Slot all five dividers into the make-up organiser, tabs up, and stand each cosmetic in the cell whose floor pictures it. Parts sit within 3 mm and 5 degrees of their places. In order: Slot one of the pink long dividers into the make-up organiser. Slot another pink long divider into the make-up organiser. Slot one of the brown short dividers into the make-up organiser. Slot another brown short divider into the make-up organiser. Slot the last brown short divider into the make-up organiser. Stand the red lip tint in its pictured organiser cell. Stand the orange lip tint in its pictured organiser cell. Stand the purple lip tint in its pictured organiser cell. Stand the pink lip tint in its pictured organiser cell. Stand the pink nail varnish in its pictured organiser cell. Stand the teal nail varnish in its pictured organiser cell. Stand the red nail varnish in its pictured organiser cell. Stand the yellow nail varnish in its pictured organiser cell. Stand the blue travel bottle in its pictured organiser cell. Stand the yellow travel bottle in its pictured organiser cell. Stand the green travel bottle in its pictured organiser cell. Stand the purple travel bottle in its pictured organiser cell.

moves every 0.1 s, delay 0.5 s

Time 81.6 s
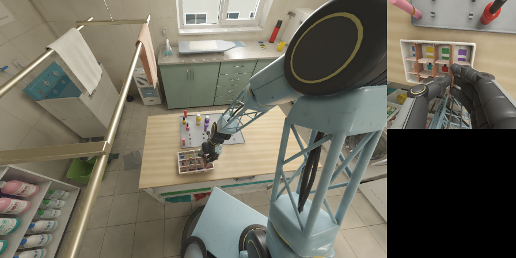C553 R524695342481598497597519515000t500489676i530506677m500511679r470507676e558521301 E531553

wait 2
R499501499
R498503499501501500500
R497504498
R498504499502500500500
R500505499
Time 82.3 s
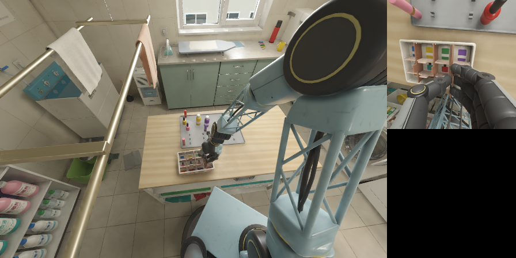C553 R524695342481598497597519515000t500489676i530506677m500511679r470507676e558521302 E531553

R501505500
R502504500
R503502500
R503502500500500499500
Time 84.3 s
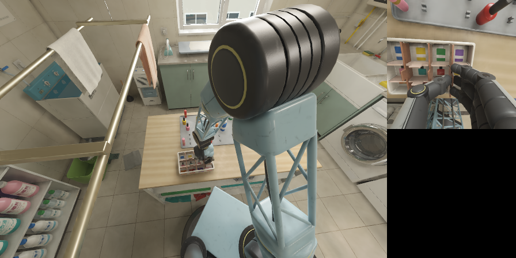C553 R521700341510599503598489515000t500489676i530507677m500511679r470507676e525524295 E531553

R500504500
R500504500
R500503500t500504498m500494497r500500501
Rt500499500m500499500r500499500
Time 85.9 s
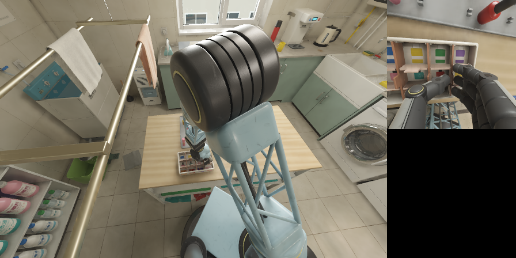C553 R519704341519598504597480515008t500484676i530512678m500516678r470511676e513529294 E531553

hold
R500495499
R500487500t500498500i500502500m500501500r500502500
R500475502t500495500i500505500m500505500r500506500
R499466507500499500500t500492500i500508500m500508500r500509500
R494462522500498501500t500491500i500508500m500508500r500509500
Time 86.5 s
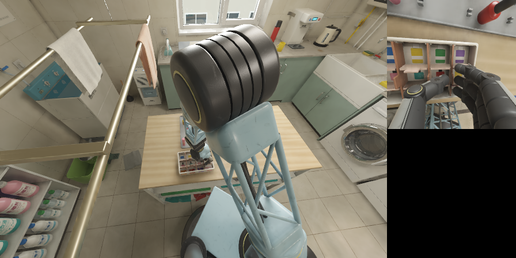C553 R519704341519598504597480515010t500483676i530515678m500516678r470515678e513529294 E531553

R489464539500496501500m500506500
R484472555499493502500
R481480562499491502500r500501500
R480487566499490502500
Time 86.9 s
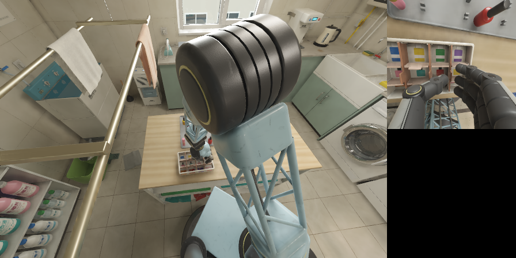C553 R519699341519598504597480515013t500481676i530517678m500517678r470517678e516525291 E531553

R480491568499489503500
R480495569499488503500
R481497569499488503500
R479499568500489503500
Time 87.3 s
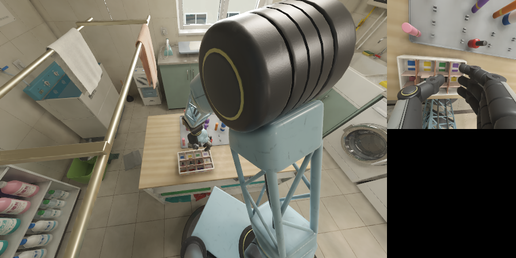C553 R514684358517598505596483522030t500472676i530525678m500525678r470526678e523521289 E531553

R479500568500489504500
R480502568499489503500
R481503568499489503500e506544544
R480504565499490503500
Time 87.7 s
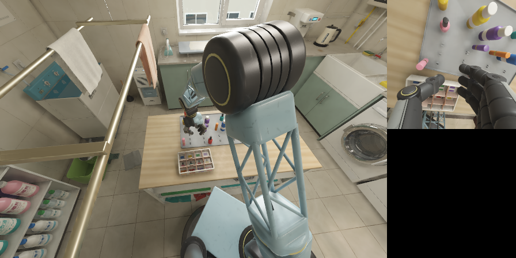C553 R505680385513599505592486537030t500472676i530525678m500526678r470526678e525529302 E531553

R482505562500491503500
R482507557500493502500
R484510551500495501500
R487513541
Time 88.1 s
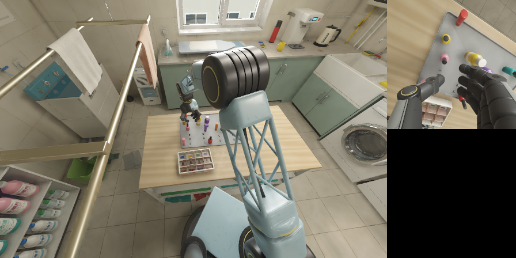C553 R497680413508600504585491551030t500472676i530525678m500526678r470526678e525543319 E531553

R491516530
R494515516502500501500
R497513506
R499507501
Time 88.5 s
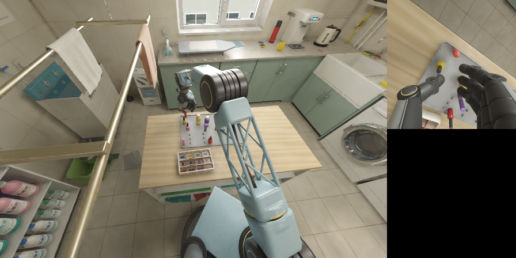C553 R490682434505600503579494560030t500472676i530525678m500526678r470526678e526563335 E531553

hold
hold
hold
hold
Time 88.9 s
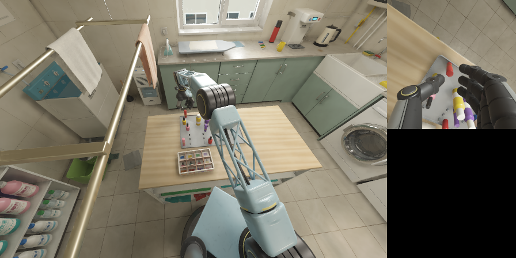C553 R486688447505600502578495562030t500472676i530525678m500526678r470526678e523581343 E531553

hold
R500496499500495500500
R500492499500489500500
R499494498500483500500
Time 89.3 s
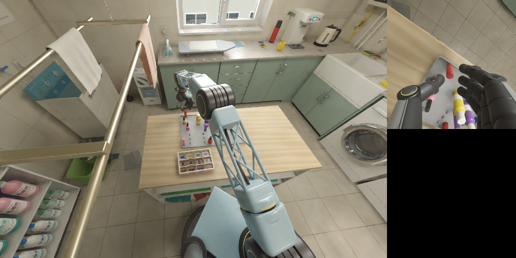C553 R486690448504600503578495562030t500472676i530525678m500526678r470526678e523582344 E531553

R499501497500478500500
R499509498500475500500
R500513499500476500500
R501516500500481500500
